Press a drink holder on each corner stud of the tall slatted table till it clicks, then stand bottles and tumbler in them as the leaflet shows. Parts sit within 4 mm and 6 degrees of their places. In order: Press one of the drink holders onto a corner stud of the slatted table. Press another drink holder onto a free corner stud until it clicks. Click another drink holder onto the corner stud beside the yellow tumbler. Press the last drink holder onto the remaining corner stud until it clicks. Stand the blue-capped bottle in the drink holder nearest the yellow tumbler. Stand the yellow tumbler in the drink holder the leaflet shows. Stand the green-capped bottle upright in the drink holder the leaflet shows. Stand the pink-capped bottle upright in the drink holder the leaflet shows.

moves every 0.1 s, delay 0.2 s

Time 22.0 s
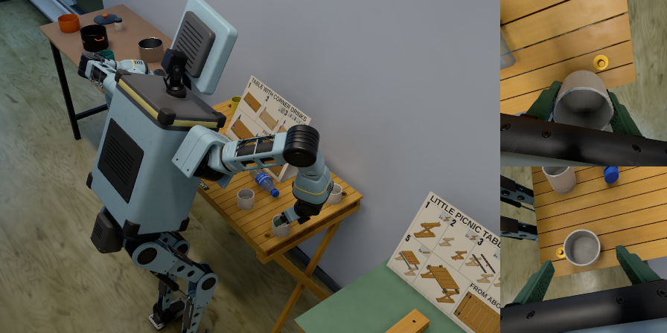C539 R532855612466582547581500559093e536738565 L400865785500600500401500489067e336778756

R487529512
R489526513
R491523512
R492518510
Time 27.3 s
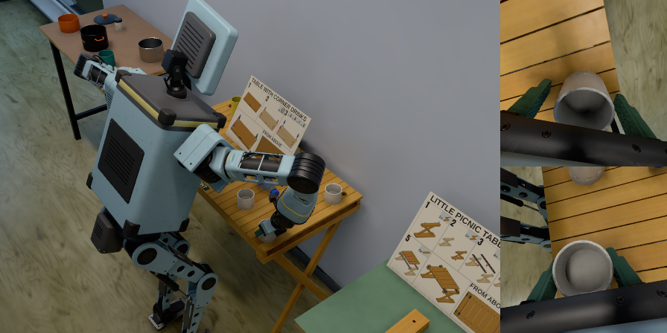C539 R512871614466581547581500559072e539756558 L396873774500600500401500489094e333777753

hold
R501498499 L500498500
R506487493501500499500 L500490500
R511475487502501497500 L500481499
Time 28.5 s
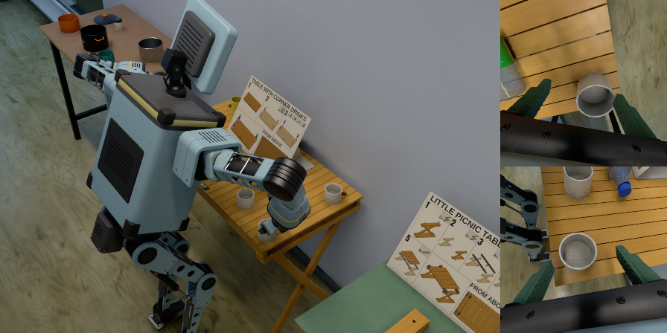C539 R519853605484574565578469555093e518744533 L405857769501600504401502487094e334776754

R505475490514488494500 L532493481496497496500
R507476493513487495500 L531494480496497496500
R510478499511486496500 L530495478496497496500
R514483506510484496500 L530496476495497496500
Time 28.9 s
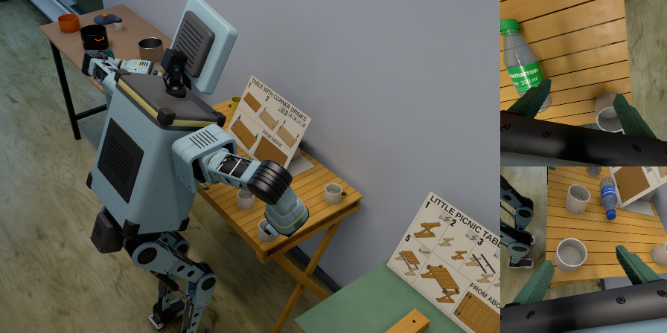C539 R521842601480561577565449557093e511740530 L419854761508600500402507482094e343776761

R516488512509483496500 L529497475495497496500
R516493516508484496500 L528497474495497497500
R516497518507484495500 L527497474495496497500e528498514
R515500519506483495500 L527498474495496497500
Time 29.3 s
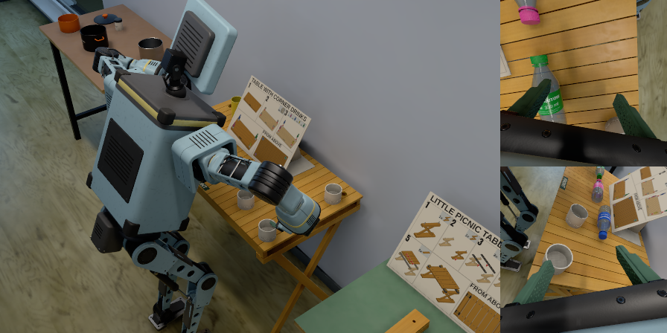C539 R527835605463551578544436563093e515745530 L434852749514599493404512476094e353777767

R514501518505483495500 L526498474496497497500
R513502517504485495500 L522499475496498498500
R511503515504486495500 L520498478496498498500
R509503513504488495500 L517499480496497498500
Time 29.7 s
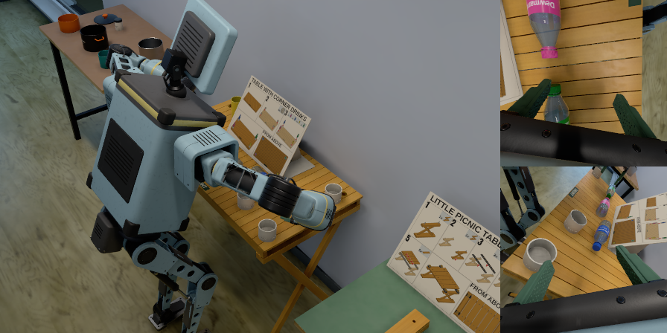C539 R533835612449549571525429566093e521761530 L444851738518598488405513471094e366777773

R509503511502490495500e489583496 L515500481496498499500
R510504511501491495500e494573508 L514499483497498499500
R509504513501490495500e503557520 L514500483497498499500e521500504
R510505516501487495500 L517500479496498498500e525501503
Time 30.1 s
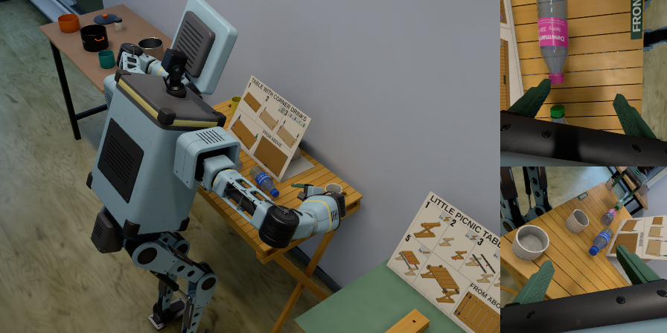C539 R537836617441550564509425566093e518793529 L451851730520597483407513467094e376778775

R513506518502484493500 L522499474495497498500e531503503
R514507519501483492500 L523500471495496498500e533505502
R514507519500483491500 L522501469495497498500e535507500
R514506519500483491500 L521500469495497499500e536507498
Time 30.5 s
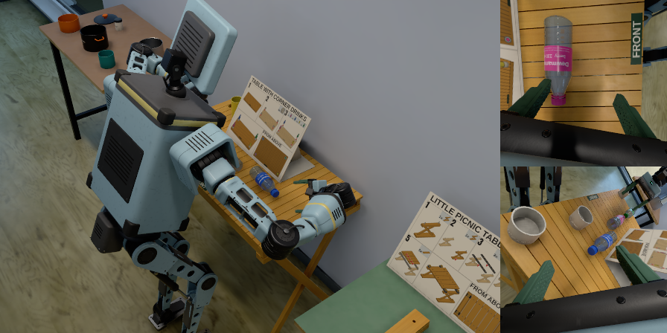C539 R542838624434554552488424564093e524809544 L459851720523595478408513462094e389779776

R514507519499483491500e521501538 L521501468494496499500e534509497
R516507519499484490500e523490535 L521500468494496498500
R516508518498484489500e521487533 L519501468495497499500
R516507518498484489500e519485532 L518501468495497499500
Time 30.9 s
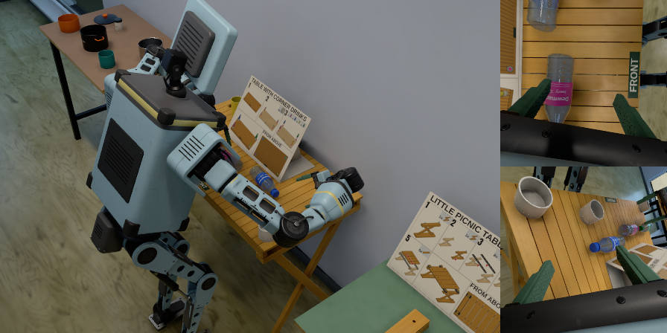C539 R550842633431565531460429558093e534811561 L470851704526592471411511456094e404782775

R517507518498485489500e517483532 L518502467494497499500
R517507518497486488500e516483532 L517502467494497499500
R517507518496486488500e514481532 L516502466495497499500
R518508518496486488500e512480532 L515503466495496499500
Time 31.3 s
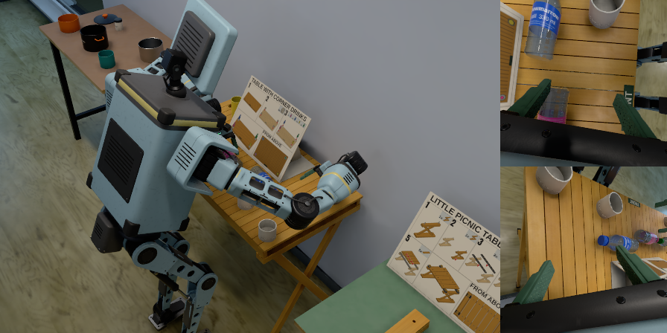C539 R556845640436575515439438550093e541804575 L477852692528590466413509451094e418788770

R519507518496487487500e509483532 L515502466494496499500
R519507518495487486500 L514503465494497499500
R518507518494488486500 L513503465495497500500
R518507518494488486500 L511503468495497500500
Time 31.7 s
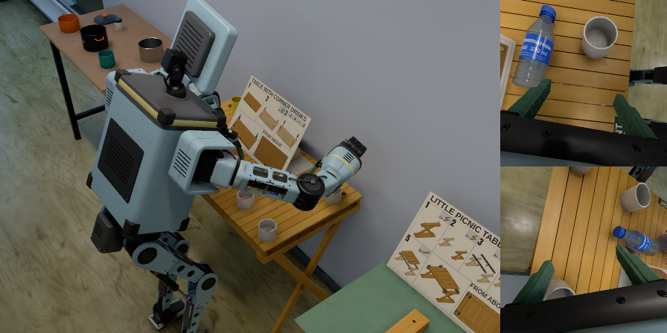C539 R565848648452588496418457537093e545797590 L484853675531586459416505446094e429795764

R519506519494489486500 L510503470495497499500
R520506519493490485500 L508503474496497499500e515512484
R520506519493490484500 L506502479497498500500e513508487
R520506519493491484500 L504501487498499500500
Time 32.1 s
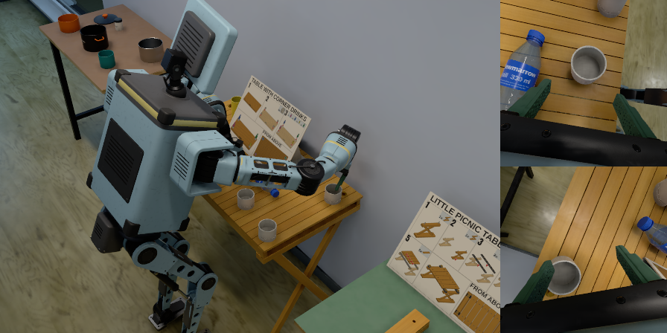C539 R572851655470594482407475527093e545794604 L488855663533583455418501442094e437802756

R518505519493492485500
R512502513496495490500
hold
hold
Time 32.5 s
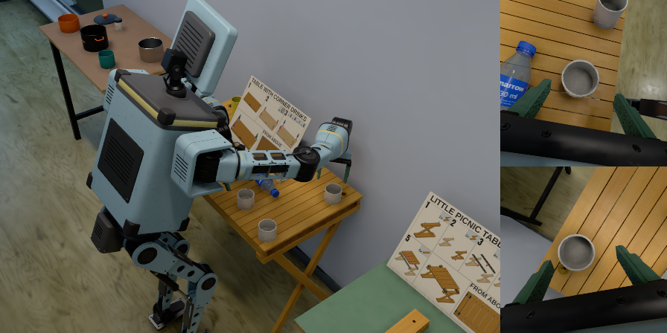C539 R580853663494595470401499516093e543792616 L489855658534582454419500441094e439804754

hold
hold
hold
R500501501
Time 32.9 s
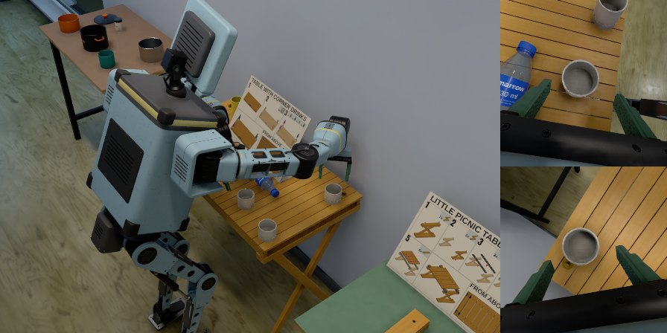C539 R581853663495595470401500516093e543792616 L489855658534582454419500441094e439804754

hold
R499501500
hold
R500500500
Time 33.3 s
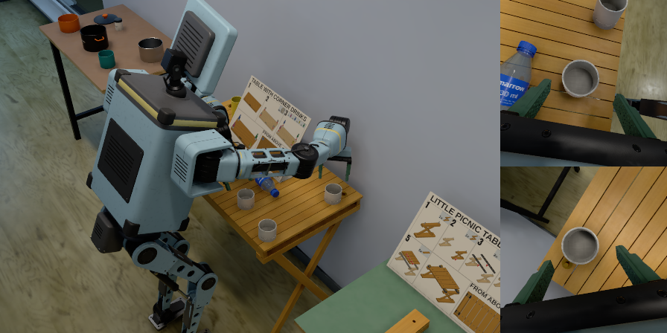C539 R581853664495595470401500516093e543792616 L489855658534582454419500441094e439804754

hold
R501506498 L503505498
R503519492 L510517492
R503530488 L515527487
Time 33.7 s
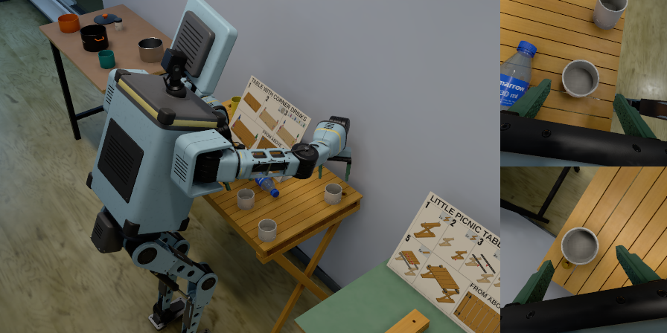C539 R581854664495595470401500516093e542792616 L490856658534582454419500441094e439804753

R502532488 L514529485
R500529490 L511526486
R498525492 L509522488e507511485
R498519494 L507516491
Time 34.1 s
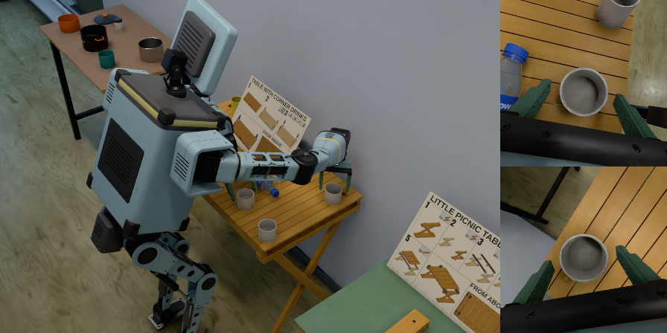C539 R582867659495595469401500516093e541798614 L496867652534582454419500441094e443812746

R500509497 L503507495
hold
L500499500
R500500500500500500460 L500500500500500500460
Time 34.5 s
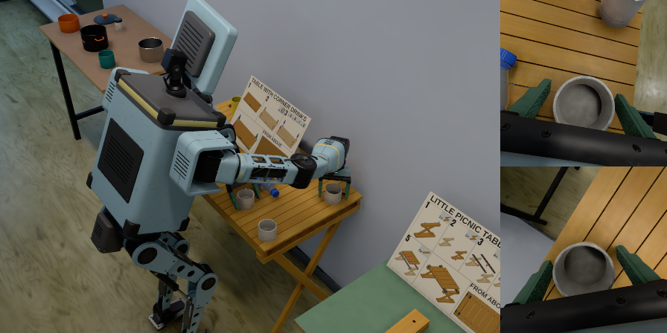C539 R581872657495595469401500516093e541801613 L497871650534582454419500441094e444814743

R500500500500500500460 L500500500500500500460
R500500500500500500460 L500500500500500500460
R500500500500500500460 L500500500500500500460
R500500500500500500460 L500500500500500500490
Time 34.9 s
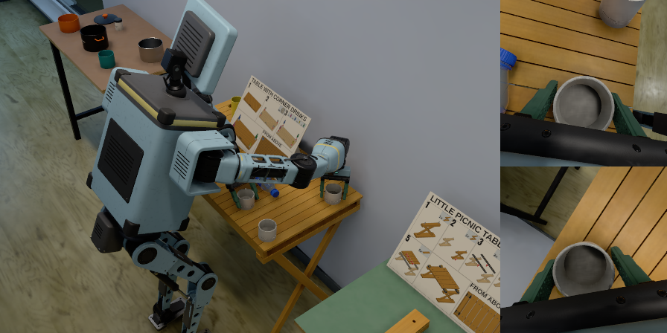C539 R581872657495595469401500516067e541801613 L497871650534582454419500441067e444814743

R500500500500500500490 L500500500500500500490
R500497500500499500490 L500493503500499500490
R500491500500497500490 L499479509500497500500
R501488500500495500500 L496469519500495500500
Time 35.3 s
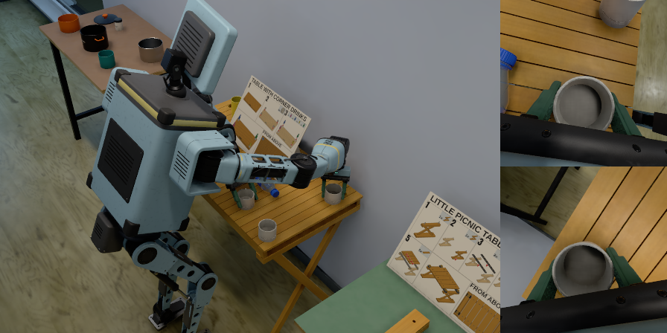C539 R581872657495595469401500515066e541800613 L497870650534582454420500441066e444813743

R501491500500491500500 L493468534500492500500e483481528
R500495500500488500500 L491471545500489500500e474479534
R501497500500488500500 L490474549500488500500
R501497500500488500500 L489477550500489501500
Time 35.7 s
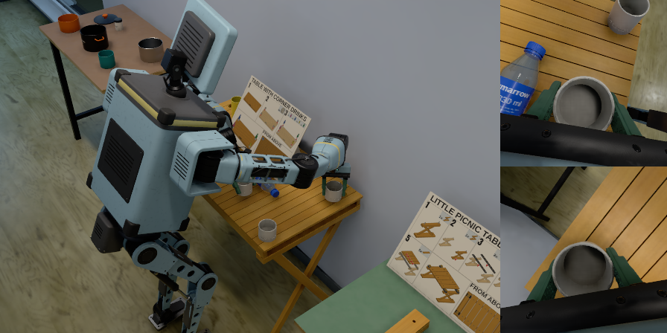C539 R582868657499595469400500503066e542799611 L495857664540582458427501432066e437806754

R501497500500488500500 L489482552500489501500
R501497500500488500500 L489486554500488500500e456482527
R501497500500488500500 L489489555500488500500e454481523
R501498500500487501500 L488492555500489500500e452483519
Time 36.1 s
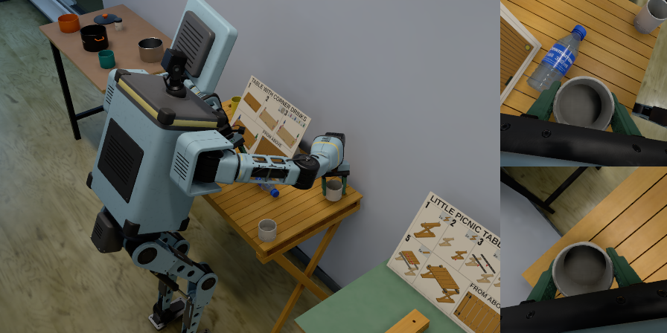C539 R582867657505595469401500484066e543798608 L490849686546582466440500420066e419798767

R501497501500487501500 L489495555500489500500e452484515
R501498501500488500500 L488497556500488500500e452486510
R502496501500488500500 L489498556500488500500e454486506
R502498501500488500500 L488499556500489500500
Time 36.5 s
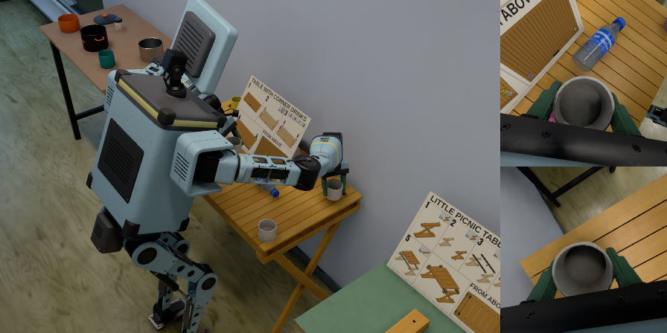C539 R583865657511595471406500466066e544797606 L485846710551582474455500411066e398791774

R502498501500488500500 L488500556501489500500
R501498501500488500500 L488501556501488501500
R502498502500487500500 L488501556500488501500
R502499502500490500500 L488500557500488500500
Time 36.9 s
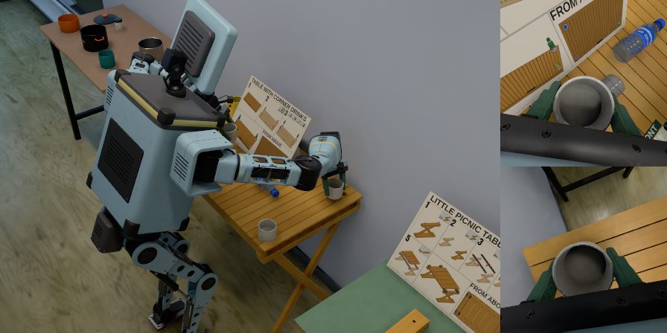C539 R583865658516595473414500449066e545795604 L479846735555582484471500404066e380786775

R501499501500495500500 L488500557500489500500
L487502556500489500500e479490496
R500500500 L487503556501488500500
L488504556501488500500
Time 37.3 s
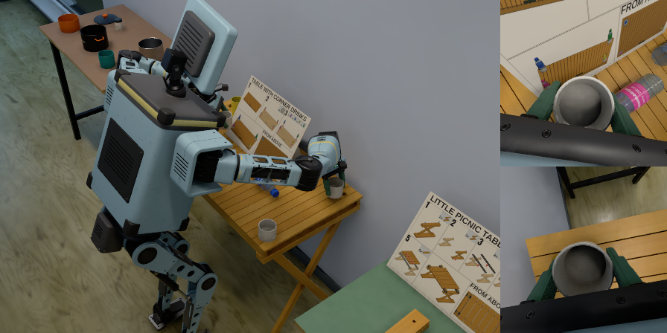C539 R584864658519595475419500441066e545795603 L474846760557582493488499401066e369783773

L487507556500488500500
L487509556500488500500
L487511555501488500500
L487513554501489500500
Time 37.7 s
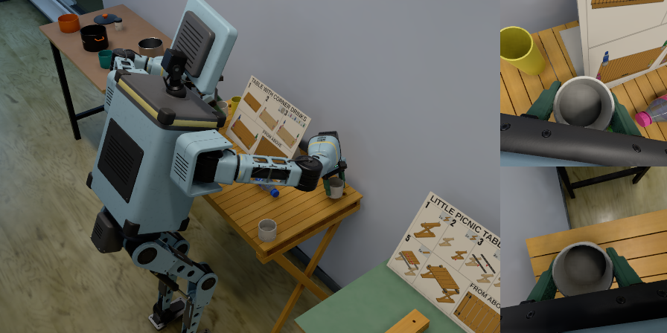C539 R584864658518595475419500441066e545795603 L468849787557582504508500400066e364782771

L488516554500489500500
L488518553500488500500e510504503
L488520551501488500500e512505503
L489519547501489500500e514507503
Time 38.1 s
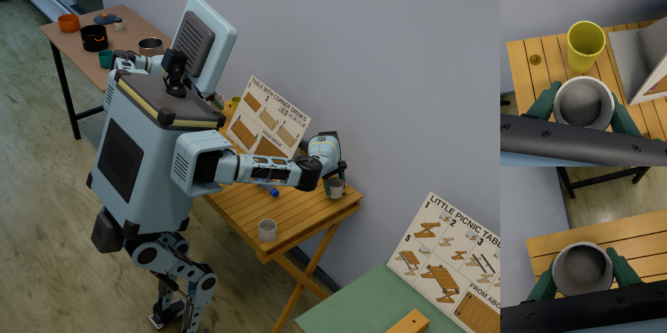C539 R584864658518595475419500441066e545795603 L463856808556582513523499403066e366784772

L490518540500491500500
L493514528500494501500
L497506513501497501500
L500501502501499500500
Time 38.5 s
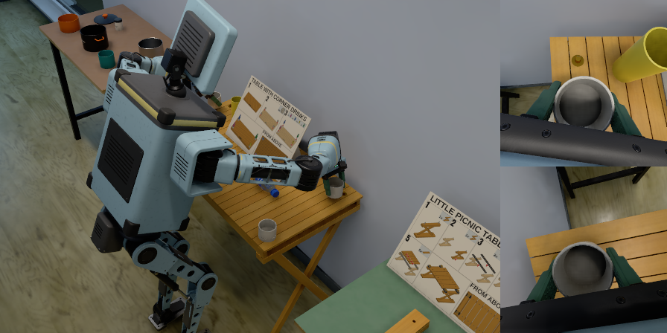C539 R584864658518595475419500441066e545795603 L459863825553582520536500407066e372787773

hold
hold
hold
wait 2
R501499499
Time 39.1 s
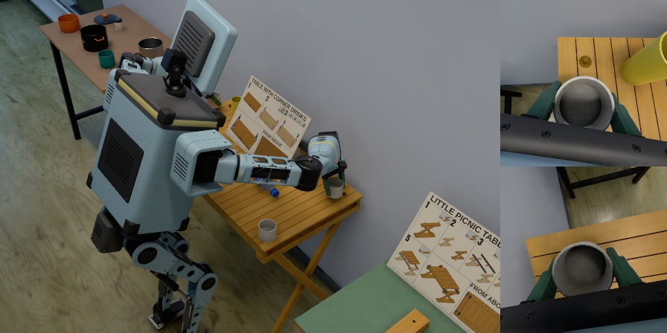C539 R584864658518595475419500441066e545795603 L459863825553582521536500407066e372787773

hold
hold
hold
R510500507 L517500508
R520501513499500500500 L533500515
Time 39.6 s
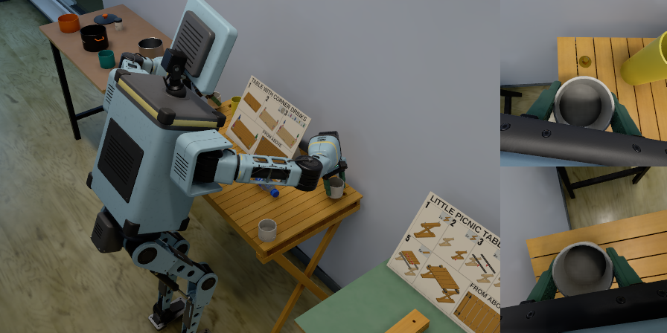C539 R584864658518595475419500441066e545795603 L459863825553582521536500407066e372787773

R523502515 L539502516
R521504512499500499500 L535503515
R515504509499500499500 L526504511500500500500
R510506506 L518506508
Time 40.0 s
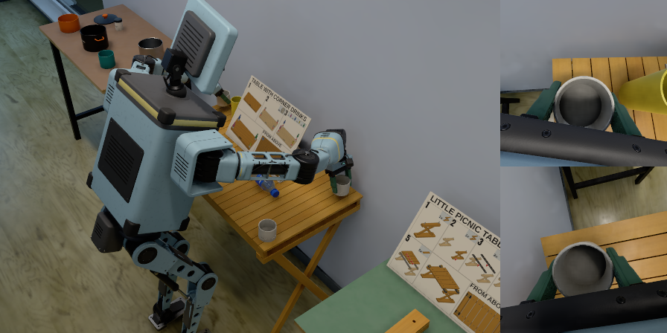C539 R594865664518595473419499441066e542795616 L475864832553582520536500407066e389792774

R505508503 L510508505
R501510501 L503509502
R500510500 L500509500
R500508500 L500508500
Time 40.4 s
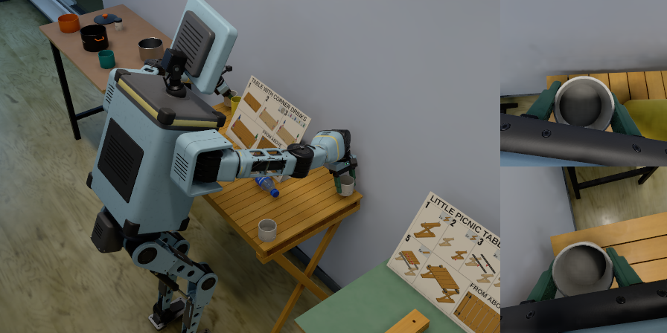C539 R596869665518594473419499441066e539797622 L478867834553582520536500407066e397796773

R500505500 L500507499
hold
hold
R501503500
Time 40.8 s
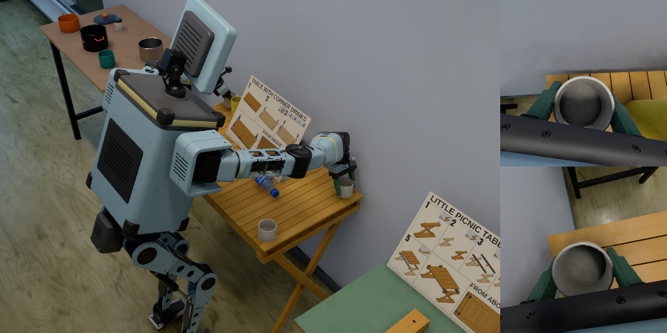C539 R595870665519594473419499441066e538798623 L478868834554582521536500407066e397796773

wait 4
L500506499
hold
L500505499
L499505500
L500504500
L501504500
